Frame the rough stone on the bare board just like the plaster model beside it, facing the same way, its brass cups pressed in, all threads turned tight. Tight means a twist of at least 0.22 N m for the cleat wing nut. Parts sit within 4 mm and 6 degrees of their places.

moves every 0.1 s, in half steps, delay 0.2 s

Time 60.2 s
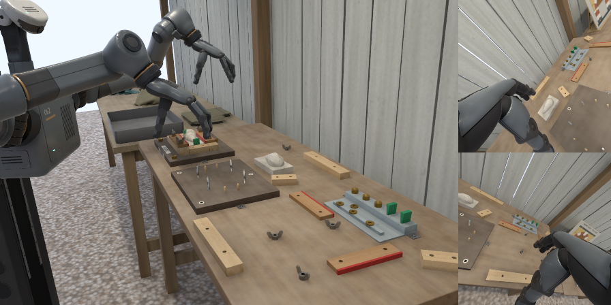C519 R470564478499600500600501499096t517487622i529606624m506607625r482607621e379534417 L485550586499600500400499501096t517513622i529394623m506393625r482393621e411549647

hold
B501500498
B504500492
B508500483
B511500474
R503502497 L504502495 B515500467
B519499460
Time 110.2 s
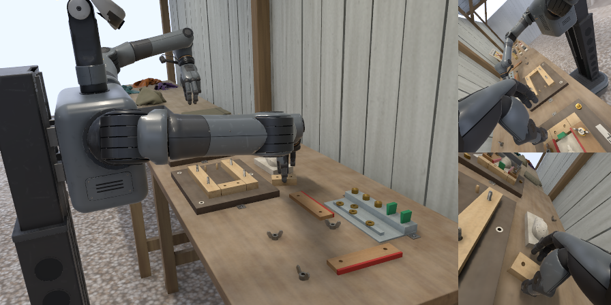C519 R540630561500600500506500600052t517513624i527585625m506578625r487540567e520561452 L457576641499600500464500593054t516489624i527418625m506418625r487460566e391532604

R498504499t499504500i500497500m500494500
Rt500504500i500496500m500494500
R500500500t500499500i500495500m500499500
Ri500495499m500500499
Ri499494499
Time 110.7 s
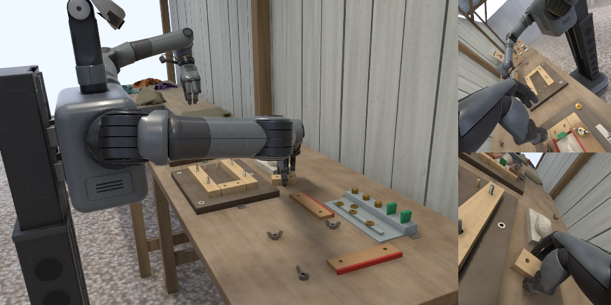C519 R540632561500600500506500600042t517516624i527580625m506570625r487540567e519562452 L457576641499600500464500593054t516489624i527418625m506418625r487460566e391532604

Ri499494500
hold
Ri500495500
Ri499494500
R500498500i499494500
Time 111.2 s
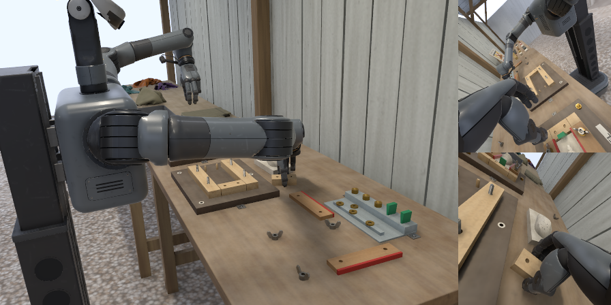C519 R540632561500600500506500600039t517515624i526572625m506571624r487540567e519562452 L457576641499600500464500593054t516489624i527418625m506418625r487460566e391532604

R500494500t501508499i500498499m500497499e502490504
R498480499t502522496i500493497m500492497r500500498
R498468499t503533492i499487496m500487496r500500497
R493454502500498500500t503533491i499484495m500486495r500500497
R482442506500496500500t503533491i499482495m500484495r500500497
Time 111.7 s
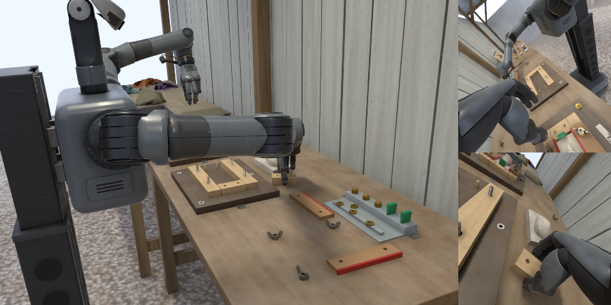C519 R539630561500600500506500600035t517518623i526569624m506569624r487540565e520559452 L457576641499600500464500593054t516489624i527418625m506418625r487460566e391532604

R463440513500492500500r500500497
R444444521500490500500t503533490r500500497
R424458528499486502500m500485494r500500497e497476519
R411468535499482502500e493480528
R404480537500482500500t504533490r500501497e490484534
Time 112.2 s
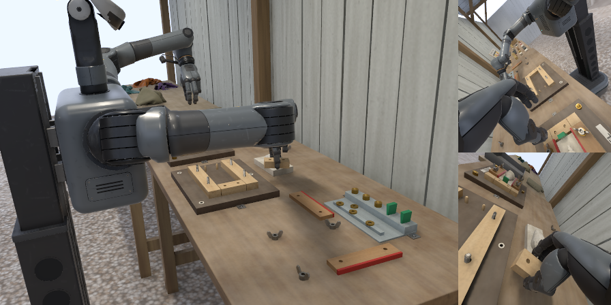C519 R530615564500600501500499600034t516518624i525568624m506569624r487540561e520552453 L457576641499600500464500593054t516489624i527418625m506418625r487460566e391532604

R404486537500482500500
R404492537500480500500
R403494539500480500500r500501499
R401498537499480502500
R405502536499482502500e475498552
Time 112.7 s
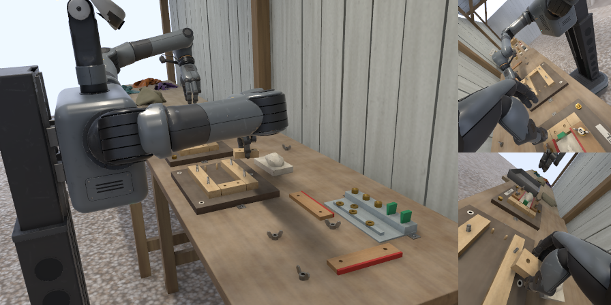C519 R503611575500600500481500598034t516518624i525569625m506569624r487541557e516550464 L457576641499600500464500593054t516489624i527418625m506418625r487460566e391532604

R412510534502484501500
R424520528502486501500
R446530520500490500500
R470532511500494500500
R486522504
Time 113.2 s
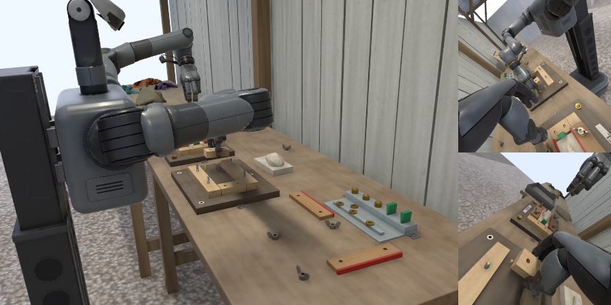C519 R480614584499600499466500594034t516518624i525569625m506569624r487542557e509552477 L457576641499600500464500593054t516489624i527418625m506418625r487460566e391532604

R496512502
hold
hold
hold
R500500497501498498500
